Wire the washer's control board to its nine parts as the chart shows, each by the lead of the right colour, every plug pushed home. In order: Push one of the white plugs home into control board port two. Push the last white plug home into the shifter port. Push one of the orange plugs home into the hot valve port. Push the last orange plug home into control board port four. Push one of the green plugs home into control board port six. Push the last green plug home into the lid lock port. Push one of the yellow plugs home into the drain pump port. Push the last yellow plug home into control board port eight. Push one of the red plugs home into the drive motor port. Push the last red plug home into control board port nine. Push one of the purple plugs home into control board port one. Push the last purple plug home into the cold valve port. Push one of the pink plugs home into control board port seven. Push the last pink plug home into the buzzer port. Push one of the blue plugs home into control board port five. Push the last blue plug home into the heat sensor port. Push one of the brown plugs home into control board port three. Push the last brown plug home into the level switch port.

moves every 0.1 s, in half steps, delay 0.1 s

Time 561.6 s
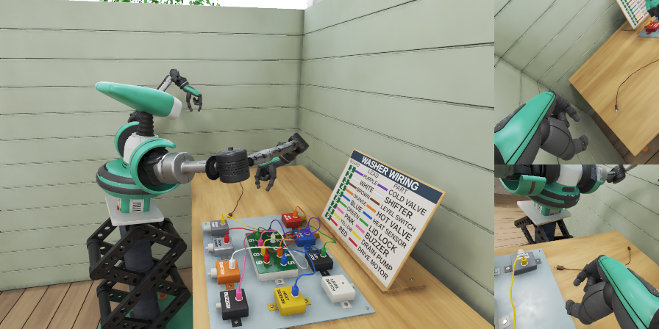C518 R514609521478593471418499558015t515526624i515568625m506543574r490540566l478540559e494565465 L426552662500600500400500502016t515475624i516432625m507457574r490460565l479461560e348565650

R435544589474478515500e524510601
R422564560472480517500e515524577
R417580534470480516500e510530561
R428582512472480515500e506532548
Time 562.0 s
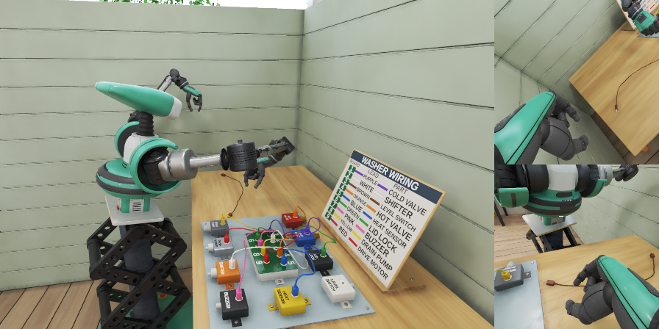C518 R500619536474583450410499544015t515526624i515568625m506543574r490540566l478540559e498569482 L426552662500600500400500502016t515475624i516432625m507457574r490460565l479461560e348565649

R444580493475484511500e505534536
R464562485482488509500e502530519
R481542482487492505500e502520513
R493524486
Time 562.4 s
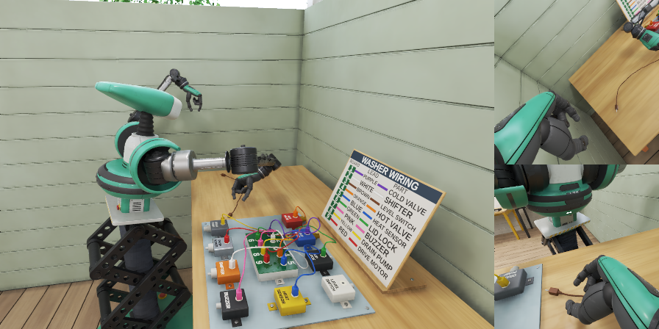C518 R490633535475571435406498534015t515526624i515568625m506543574r490540566l478540559e498575488 L426552662500600500400500502016t515475624i516432625m507457574r490460565l479461560e348565650

hold
R500502500500500500500
hold
hold
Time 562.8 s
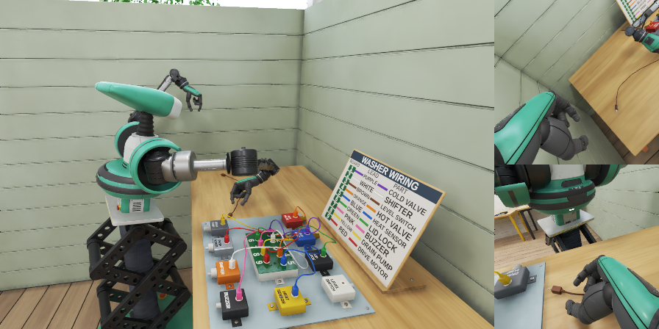C518 R490635533475570433406498533015t515526624i515568625m506543574r490540566l478540559e498576488 L426552662500600500400500502016t515475624i516432625m507457574r490460565l479461560e348565650

R495502493500500498500
R489506483
R479510471500500498500
R473516464500500498500
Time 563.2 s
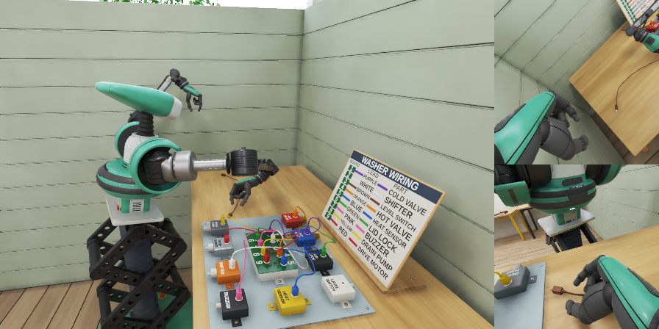C518 R489636531476570433406499533015t515526624i515568625m506543574r490540566l478540559e498576485 L426552662500600500400500502016t515475624i516432625m507457574r490460565l479461560e348565650

R471520463
R476524467502498498500
R484524476
R491522486e499500494
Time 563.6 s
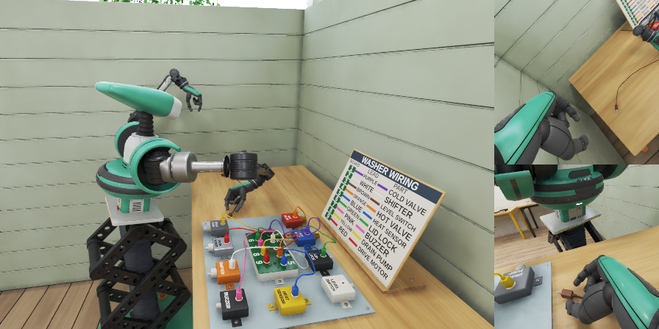C518 R483640524477571433405500532015t515526624i515568625m506543574r490540566l478540559e498577478 L426552662500600500400500502016t515475624i516432625m507457574r490460565l479461560e348565650

R495516493
R499510496
hold
hold
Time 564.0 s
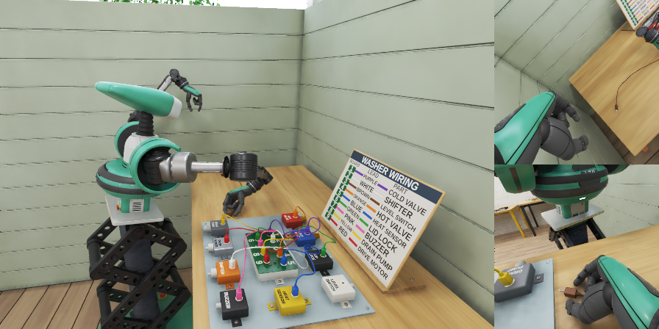C518 R483643523477571433405500532015t515526624i515568625m506543574r490540566l478540559e498577478 L426552662500600500400500502016t515475624i516432625m507457574r490460565l479461560e348565649

hold
Rt500501500i500497500
R501502496t500504500i500495500
R501500496500502500500
Ri500494500
Rt499503500i500494500
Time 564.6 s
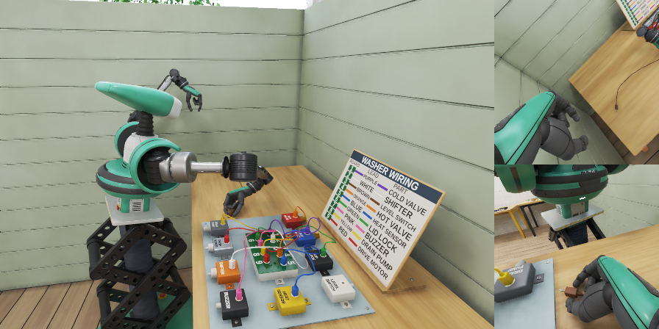C518 R483643523477571434406500533009t516529624i516564626m506543574r490540566l478540559e498577477 L426552662500600500400500502016t515475624i516432625m507457574r490460565l479461560e348565650

Rt499503500i500494500
Ri500494499
Rt500504500i501494499
Ri501494500
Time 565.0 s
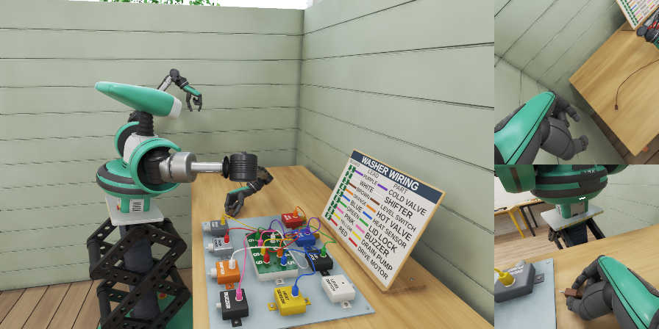C518 R483643523477571434406500533004t516532624i516558625m506543574r490540566l478540559e498577477 L426552662500600500400500502016t515475624i516432625m507457574r490460565l479461560e348565650

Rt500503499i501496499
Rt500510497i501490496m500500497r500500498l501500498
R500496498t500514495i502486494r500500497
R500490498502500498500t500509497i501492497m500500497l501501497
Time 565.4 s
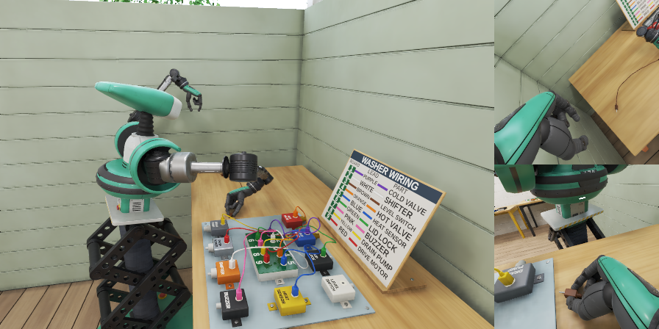C518 R483643523477571433406500533003t515532624i516556625m506543572r490540564l479540558e498577477 L426552662500600500400500502016t515475624i516432625m507457574r490460565l479461560e348565650

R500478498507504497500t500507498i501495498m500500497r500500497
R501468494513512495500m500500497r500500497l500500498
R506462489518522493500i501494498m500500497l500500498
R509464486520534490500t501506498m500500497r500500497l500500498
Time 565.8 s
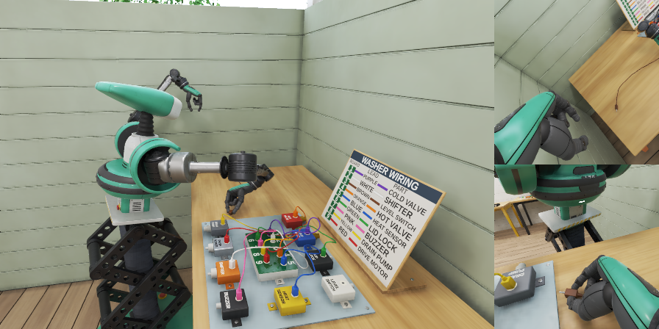C518 R483638522474577441408500540003t515532624i516557625m506544569r490540561l479540555e496574469 L426552662500600500400500502016t515475624i516432625m507457574r490460565l479461560e348565650

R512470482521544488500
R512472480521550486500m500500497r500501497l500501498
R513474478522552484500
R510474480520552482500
